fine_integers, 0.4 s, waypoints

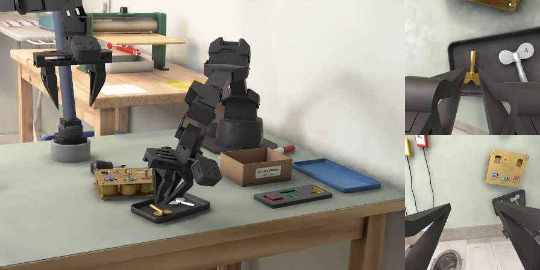R 337 -96 961, -1 3 -100, 3 100 3, 66. L 450 52 771, -24 -27 -93, -11 96 -25, 18. Camera 1624 -504 1248, -85 46 -25, 47 88 4
33689,-9578,96109,-404,-31332,-495,6600,45015,5190,77140,1105,-28626,3862,1800

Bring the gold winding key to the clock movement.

33683,-9578,96109,-407,-31331,-496,6600,45020,4715,75887,1108,-29114,3952,1851
